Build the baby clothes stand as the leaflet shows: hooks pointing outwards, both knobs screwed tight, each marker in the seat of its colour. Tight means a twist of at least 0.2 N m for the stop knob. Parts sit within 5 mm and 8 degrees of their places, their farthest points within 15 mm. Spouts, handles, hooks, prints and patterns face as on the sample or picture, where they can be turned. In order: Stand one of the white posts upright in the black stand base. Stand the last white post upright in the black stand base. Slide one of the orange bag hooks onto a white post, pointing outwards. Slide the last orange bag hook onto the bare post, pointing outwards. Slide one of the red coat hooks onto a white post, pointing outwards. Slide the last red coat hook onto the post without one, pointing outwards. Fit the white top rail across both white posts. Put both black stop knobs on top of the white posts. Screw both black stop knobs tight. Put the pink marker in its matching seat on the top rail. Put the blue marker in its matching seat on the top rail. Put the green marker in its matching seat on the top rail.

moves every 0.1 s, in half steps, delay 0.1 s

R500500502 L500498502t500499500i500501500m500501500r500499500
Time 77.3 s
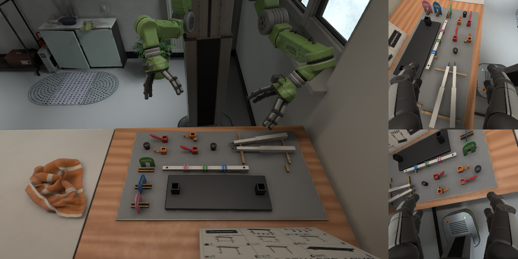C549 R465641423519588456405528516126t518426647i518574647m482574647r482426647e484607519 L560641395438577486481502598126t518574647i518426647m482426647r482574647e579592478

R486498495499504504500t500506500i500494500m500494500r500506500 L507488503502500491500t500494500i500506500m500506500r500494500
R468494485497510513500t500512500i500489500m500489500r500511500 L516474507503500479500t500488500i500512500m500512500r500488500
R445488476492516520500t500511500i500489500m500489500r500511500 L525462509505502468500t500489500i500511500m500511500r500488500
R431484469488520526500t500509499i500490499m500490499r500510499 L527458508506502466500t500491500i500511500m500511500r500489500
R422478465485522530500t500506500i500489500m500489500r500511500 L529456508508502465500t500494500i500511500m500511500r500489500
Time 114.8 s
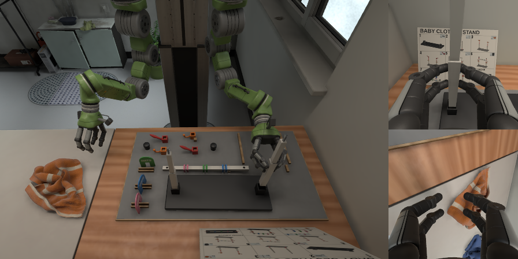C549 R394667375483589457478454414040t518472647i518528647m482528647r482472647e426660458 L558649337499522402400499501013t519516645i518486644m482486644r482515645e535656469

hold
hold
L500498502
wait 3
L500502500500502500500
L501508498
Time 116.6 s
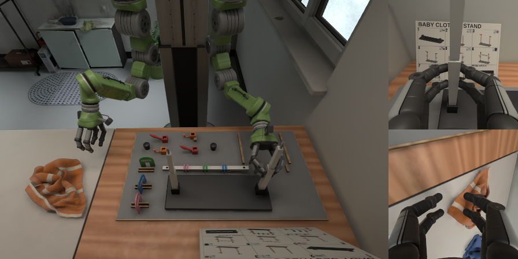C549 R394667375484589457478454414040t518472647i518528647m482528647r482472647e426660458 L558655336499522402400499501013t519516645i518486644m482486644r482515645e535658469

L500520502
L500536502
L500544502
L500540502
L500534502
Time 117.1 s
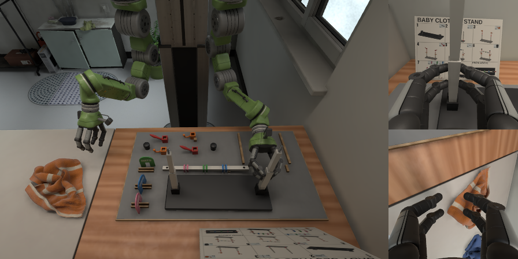C549 R394667375484589457478454414040t518472647i518528647m482528647r482472647e426660458 L558661336499522402400499501013t519516645i518486644m482486644r482515645e535659470

L500528502
L500520502
hold
hold
hold
L500508502
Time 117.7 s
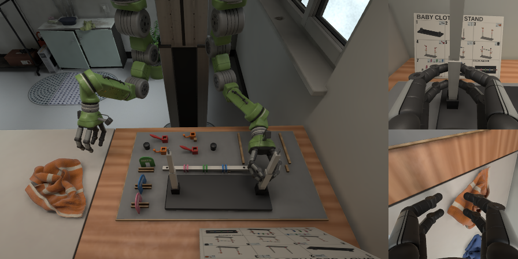C549 R394667375484589457478454414040t518472647i518528647m482528647r482472647e426660458 L558662336499521402400499501013t519516645i518486644m482486644r482515645e535660470

L500502502t499479489i500532482m500532482r500466481
L500500502t500492497i500512495m500512495r500487495
Lt500501500i500500501m500500501r500500501
Li500499500m500499500r500501500
Lt500501500i500499500m500499500r500501500
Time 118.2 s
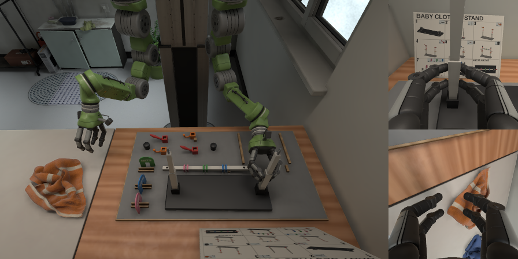C549 R394667375484589457478454414040t518472647i518528647m482528647r482472647e426660458 L558662337499522403400499501018t519518645i518484645m482484645r482518646e535660470

Lt500501499i500498499m500499499r500501499
Lt500506500i500493500m500493500r500506500
Lt500509501i500489501m500490501r500509501
Lt500507502i500491502
Li500495501m500495501r500504501
hold
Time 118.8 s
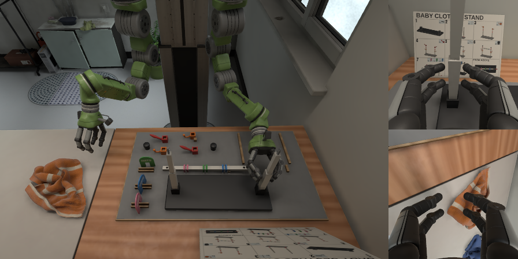C549 R394667375483589457478454414040t518472647i518528647m482528647r482472647e426660458 L558663336499523403400499501037t519527646i518474646m482475646r482526646e535660470

Lm500499501
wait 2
R500496502e502494501 L500496502e500498500
R500490502e502488501 L500488502e500492500
R500480502e502478501 L500478502e500482500
R500470502e500472498 L500470502e500472500
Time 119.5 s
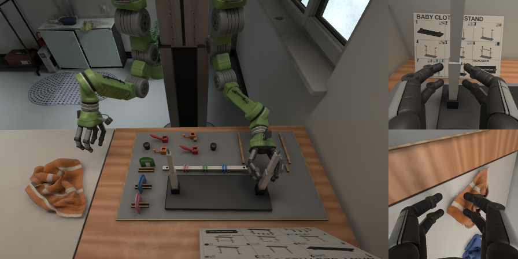C549 R394665375483589457478454414040t518472647i518528647m482528647r482472647e426658458 L558660337499523403400499501038t519527647i518473646m482473647r482527647e535658470

R500458502e499466494 L500458502e501466498
R500458502e499464494 L499458502e501466498
R500460502e499464496 L500460502e501466498
R500466502e500466500 L500466502e500466498
R500466502e500466500 L500466502e500466498
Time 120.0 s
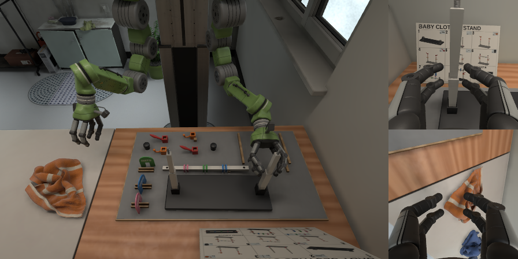C549 R394655375483589457478454414040t518472647i518528647m482528647r482472647e425649458 L558651336499522403400499501038t519527647i518473646m482473647r482527647e535649470

R500466502e500466500 L499466502e500466500
R499464502e500466498 L500464502e500466498
R499462502e500464498 L500462502e501466498
R500464502e500466500 L500464502e500466498
R500464502e500466500 L500464502e500466498
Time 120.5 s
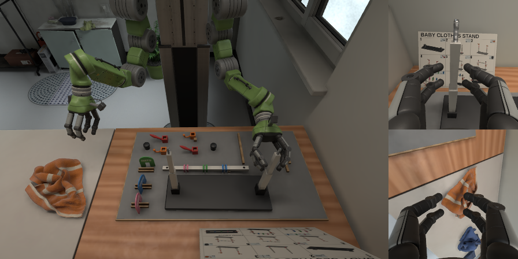C549 R394646375483589457478454414040t518472647i518528647m482528647r482472647e425640458 L558642336499523403400499501038t519527647i518473646m482473647r482527647e535641470

R500466502e500466500 L500466502e500466498
R500466502e500466500 L500466502e500466500
R500464502e500466498 L500464502e500466500
R500464502e500466498 L500464502e500466498
R500466502e500466500 L500466502e500466498
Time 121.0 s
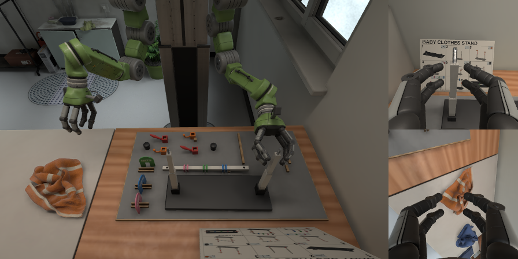C549 R394638375483589457478454414040t518472647i518528647m482528647r482472647e425631458 L558633336499523403400499501038t519527647i518473646m482473647r482527647e535632470

R500464502e500466500 L500464502e500466500
R500464502e500466498 L499464502e500466500
R500466502e500468500 L499466502e500466500
R500466502e500466500 L500466502e500466500
R500464502e500466500 L500464502e501466498
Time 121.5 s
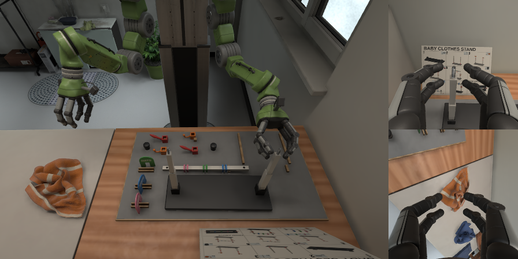C549 R394629375484589457478454414040t518472647i518528647m482528647r482472647e425623458 L558624336499523403400499501038t519527647i518473646m482473647r482527647e535623470

R500466502e500466500 L500466502e500466498
R500468502e500468500 L500468502e500468500
R499468502e500468500 L500466502e500468500
R499466502e500468500 L500466502e500468498
R500466502e500468498 L500466502e500468500
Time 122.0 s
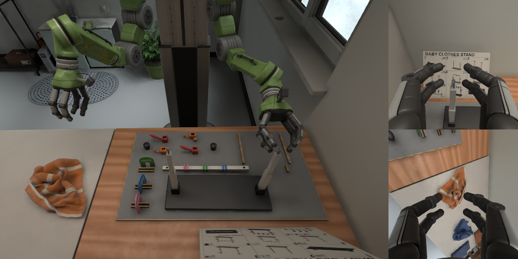C549 R394621375484589457478454414040t518472647i518528647m482528647r482472647e425614458 L558616336499523403400499501038t519527647i518473646m482473647r482527647e535615470

R500466502e500468498 L500466502e500468500
R500466502e500468498 L500466502e500468500
R500466502e500468500 L500468502e500468500
R500468502e500468500 L500468502e500468500
R500474502e503470503 L501472504e499468502
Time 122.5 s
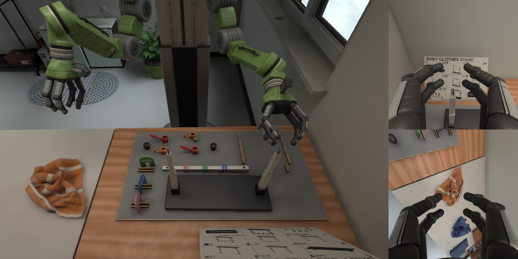C549 R394613375484589457478454414040t518472647i518528647m482528647r482472647e425606458 L558608336499523403400499501038t519527647i518473646m482473647r482527647e535606470

R501482504e503478505 L501482504e499474502
R501492504
hold
hold
hold
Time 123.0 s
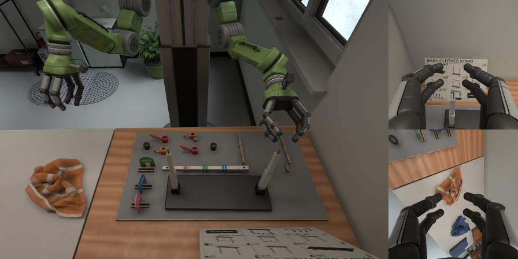C549 R394611375483589457478454414040t518472647i518528647m482528647r482472647e426603458 L558606337499523403400499501038t519527647i518473646m482473647r482527647e535603470

hold
R518510508499490504500 L500492525
R541524515500480510500 L503486547500502498500
R561534523499472515500 L512484553506506492500
R571538524500468516500 L520484542515510484500
R577542523500466518500 L528488524522514478500
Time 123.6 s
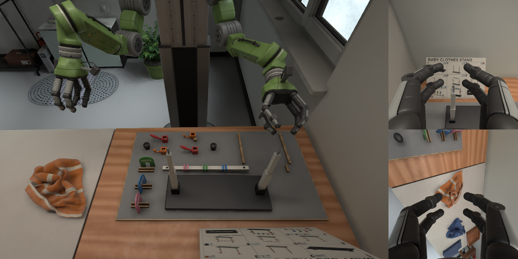C549 R403616378483587454494453412040t518472647i518528647m482528647r482472647e431608467 L560604344497525403400503504038t519527647i518473646m482473647r482527647e534602475

R579542521500464518500 L531492509523516474500
R579544521500464518500 L533496499525518474500
R577544521500464518500 L532498497525516474500
R577544523500464516500 L532494497525516474500
R576542525500464516500 L531494499525516474500
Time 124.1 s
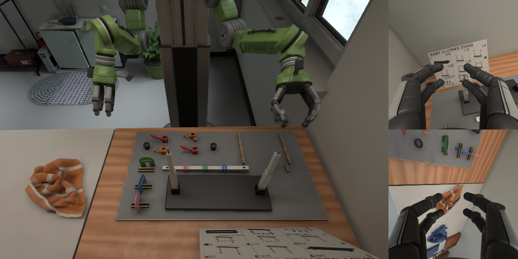C549 R423627383484584449530455416040t518472647i518528647m482528647r482472647e433613483 L567604346492546412405522520038t519527647i518473646m482473647r482527647e539598465

R576542525498464517500 L531494503525516474500
R575542523498464517500 L530496505523516474500
R577542523500464516500 L525496511523516476500
R577544523500466518500 L521496518525516476500
R577544521500466518500 L512496526525516474500
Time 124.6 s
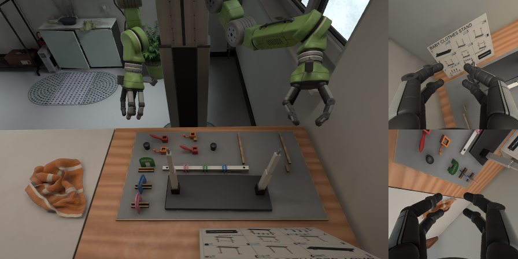C549 R443638388487582444561462430040t518472647i518528647m482528647r482472647e429613493 L575603347492565424416536540038t519527647i518473646m482473647r482527647e545592456

R575542523500464516500 L505498530525516474500
R575540523500464516500 L495498532525516474500
R575542523500464518500 L489498531525516474500
R575542523500464516500 L486498530525516474500
R575544523500464516500 L488498529525516474500
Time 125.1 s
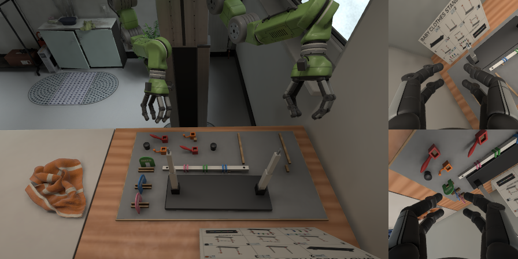C549 R463649394491580440585474453040t518472647i518528647m482528647r482472647e424614492 L575604355500581441432543560038t519527647i518473646m482473647r482527647e544587453

R575544523500464516500 L488496529523516474500
R577542523500464518500 L488498529523514476500
R575542523502464518500 L488498527522514478500
R575542521502464516500 L489498523518512481500
R569544521500466516500 L493500516511508487500
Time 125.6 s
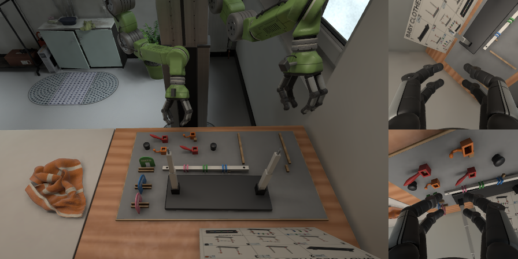C549 R483661399497579439598490483040t518472647i518528647m482528647r482472647e425616486 L573604362511590457451542576038t519527647i518473646m482473647r482527647e542585452

R558544519499470515500
R538544514500478510500
R522540507501486506500
R509534504500492502500
R503526503
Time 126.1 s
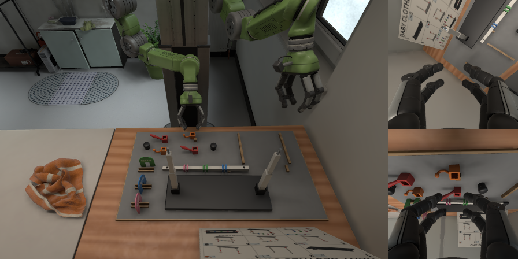C549 R494672402501579438600500502040t518472647i518528647m482528647r482472647e429617482 L573604363514591460454541579038t519527647i518473646m482473647r482527647e541584452

R499514502
hold
hold
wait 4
R496498501 L497498503
hold
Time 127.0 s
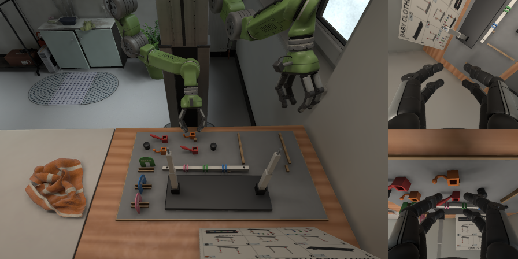C549 R494674402502579438600500503040t518472647i518528647m482528647r482472647e428617483 L572604363514591460454541579038t519527647i518473646m482473647r482527647e541584452

L497498503
R499500502
hold
R499502502
R500516502
R503534503500498502500
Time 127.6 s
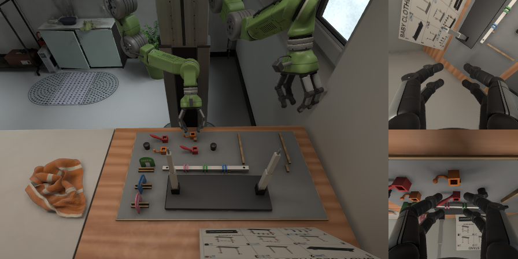C549 R494675402502579438600500503040t518472647i518528647m482528647r482472647e428617483 L572604363514591460454541579038t519527647i518473646m482473647r482527647e541584452

R503540503
R502534501t500503500i500497500m500497500r500503500
R499528502t500503499i500496499m500496499r500504499
R499520502t500506499i500491498m500491498r500509498
R499510502t500501500i500499500m500499500r500501500
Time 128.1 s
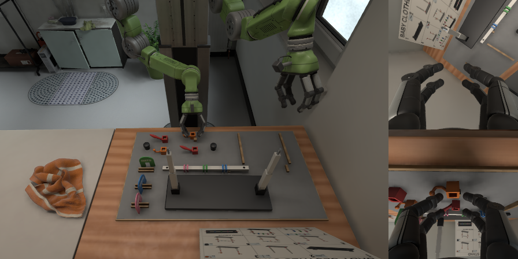C549 R495684403502579439600501504034t518475646i518525646m482525646r482475646e430618482 L572604363514591460454541579038t519527647i518473646m482473647r482527647e541584452

Rt500503499i500496499m500496499r500504499
R499500502t500500501i500501501m500501501r500499501
Rt500502499i500496499m500496499r500504499
Rt500500501i500500501m500500501r500500501
Rt500504501i500496501m500496501r500503501
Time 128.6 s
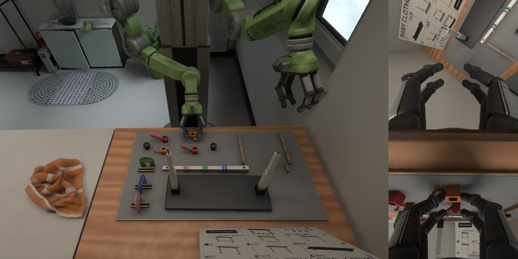C549 R495685403502579439600501504027t518478646i518521646m482521646r482479646e430618482 L572604363514591460454541579038t519527647i518473646m482473647r482527647e541584452

Rt500503501r500503501
Rt500499500i500495500m500495500r500505500
Rt500503498i500495498m500496498r500504498
Rt500507497i500491496m500493497r500507497
Rt500510497i500491496m500492497r500507497
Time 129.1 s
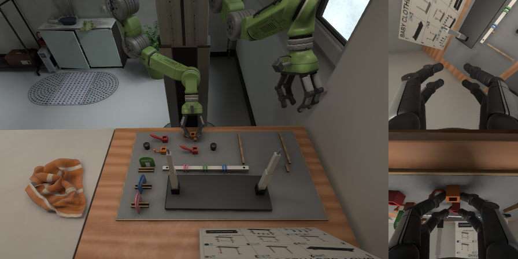C549 R495685403502579439600501504024t518479646i518518647m482516646r482484646e430618482 L572604363514591460454541579038t519527647i518473646m482473647r482527647e541584452

R499498502t500510497i500490496m500493497r500507497
R499490502i500490497
R500482502r500503499
R500474500t500505499i500494499m500503502r500497502
R500470500t500504499i500495499m500505502r500495502
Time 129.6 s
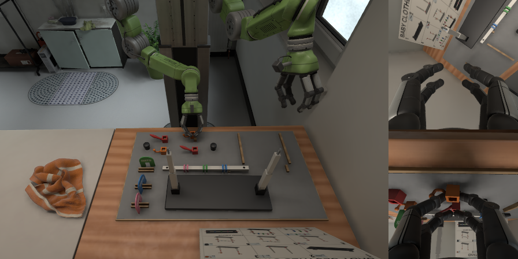C549 R495683403502579439600501504021t518481646i518518646m482508642r482492642e430617482 L572604363514591460454541579038t519527647i518473646m482473647r482527647e541584452

R498468500
R499472502
R499476502
R499480502
hold
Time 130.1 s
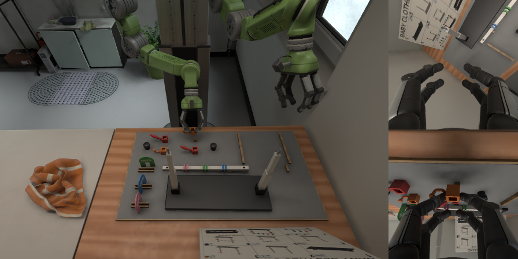C549 R495676403502579439600501504022t518481646i518518646m482513644r482487644e429617482 L572604363514591460454541579038t519527647i518473646m482473647r482527647e541584452

hold
R500498500
hold
hold
R499500502
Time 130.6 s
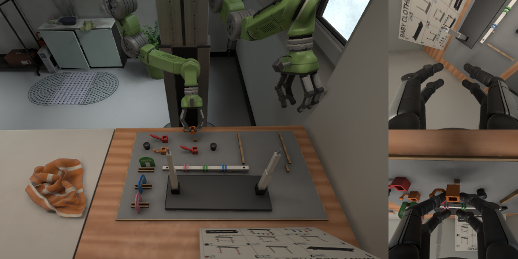C549 R495675403502579439600501504022t518481646i518518646m482513644r482487644e429617482 L572604363514591460454541579038t519527647i518473646m482473647r482527647e541584452

hold
hold
R499500502
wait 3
R498476499
R495450489
R492432467500502500500
R487428445500502502500
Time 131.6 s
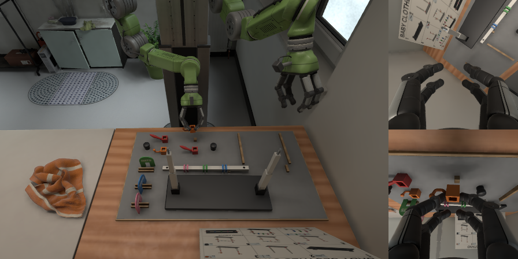C549 R494669401502579439600501504022t518481646i518518646m482513644r482487644e429616482 L572604363514591460454541579038t519527647i518473646m482473647r482527647e541584452

R483424428
R481422420500502502500
R481422418499504504500
R479422421
R479422421
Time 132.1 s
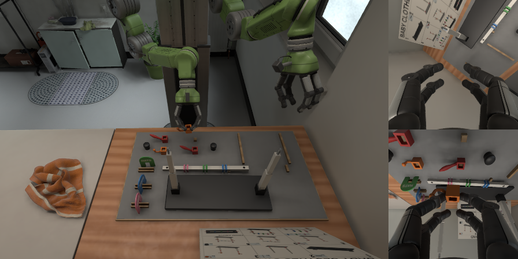C549 R490650382499579439600503502022t518481646i518518646m482513644r482487644e439615473 L572604363514591460454541579038t519527647i518473646m482473647r482527647e541584452

R479422421500502502500
R481420418501504504500
R481422420
R481422420499502502500
R479422421499502502500
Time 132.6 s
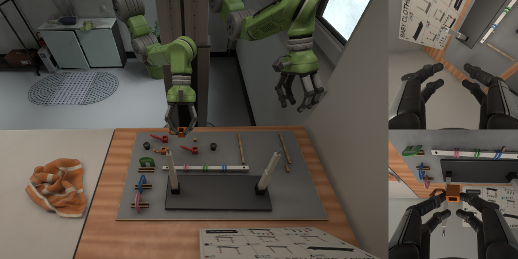C549 R486630361497580440600505500022t518481646i518518646m482513644r482487644e449609456 L572604363514591460454541579038t519527647i518473646m482473647r482527647e541584452

R479422421499502502500
R480422423500502502500
R482430430500504502500
R484442442
R488462456
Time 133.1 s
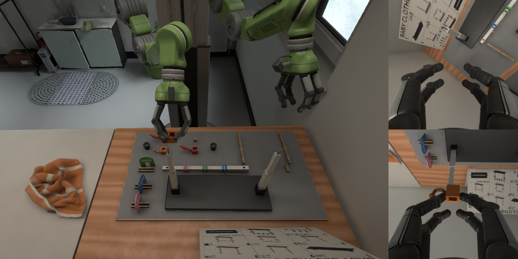C549 R481611340494580440600507498022t518481646i518518646m482513644r482487644e455597438 L572604363514591460454541579038t519527647i518473646m482473647r482527647e541584452

R490480465498500500500
R493500481
R494514493
R496512501
hold
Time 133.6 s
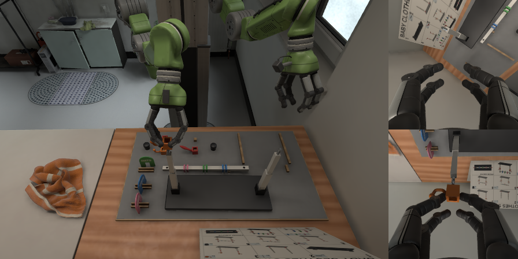C549 R480610334493579439600507498022t518481646i518518646m482513644r482487644e455595434 L572604363514591460454541579038t519527647i518473646m482473647r482527647e541584452

hold
hold
hold
R499502502494500501500
R497504505490500502500
R497510505
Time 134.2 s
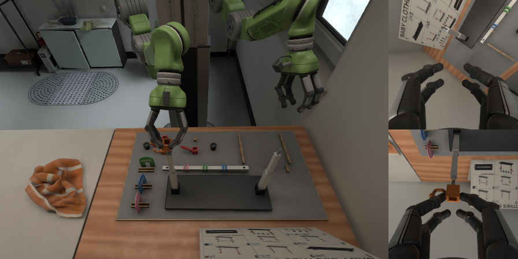C549 R479611334493577437600508498022t518481646i518518646m482513644r482487644e454597436 L572604363514591460454541579038t519527647i518473646m482473647r482527647e541584452

R497516505
R499522502
R499524502
R499522502
R499518502
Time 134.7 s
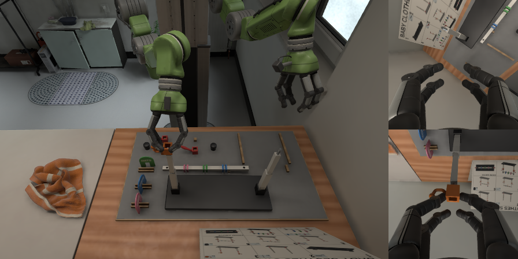C549 R479616334492577436600508498022t518481646i518518646m482513644r482487644e454599438 L572604363514591460454541579038t519527647i518473646m482473647r482527647e541584452

R499514502
R499514502
R497514503
R497514505
Rt500504499
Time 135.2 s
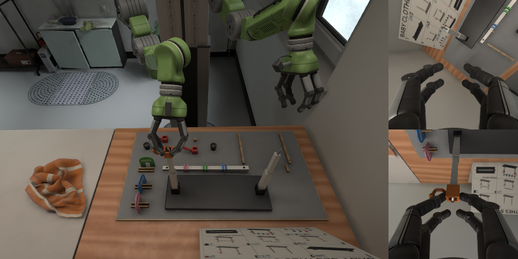C549 R479620334492577436600508498022t518481646i518518646m482513644r482487644e453600439 L572604363514591460454541579038t519527647i518473646m482473647r482527647e541584452

hold
hold
R499498502
hold
hold
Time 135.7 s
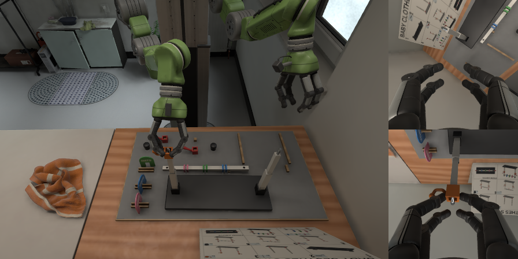C549 R479620334492577436600508498022t518481647i518518646m482513644r482487644e453601439 L572604363514591460454541579038t519527647i518473646m482473647r482527647e541584452

R499496502
hold
hold
hold
R499516502
R499534502
